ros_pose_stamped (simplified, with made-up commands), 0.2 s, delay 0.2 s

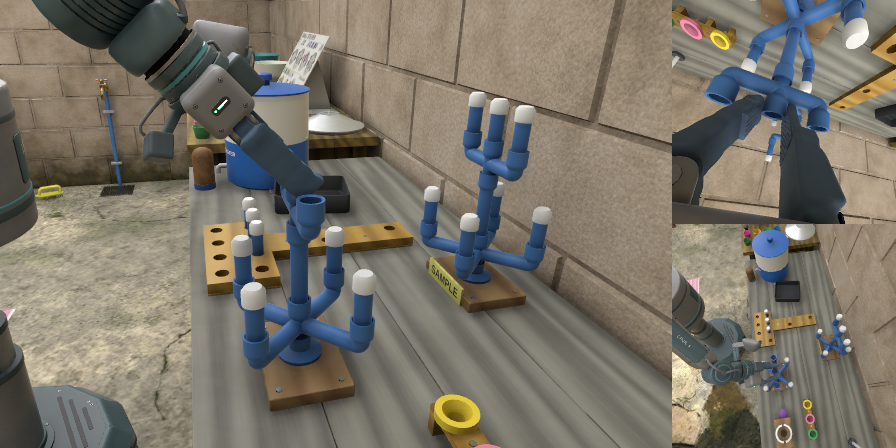R 371 -673 236, 66 -18 -73, 27 96 0, 26. Camera 101 -1097 401, 56 73 -40, 80 -60 2
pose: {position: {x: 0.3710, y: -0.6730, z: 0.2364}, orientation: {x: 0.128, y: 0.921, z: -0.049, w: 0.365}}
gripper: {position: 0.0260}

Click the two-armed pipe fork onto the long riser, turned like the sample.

pose: {position: {x: 0.3705, y: -0.6726, z: 0.2369}, orientation: {x: 0.129, y: 0.922, z: -0.048, w: 0.361}}
gripper: {position: 0.0410}
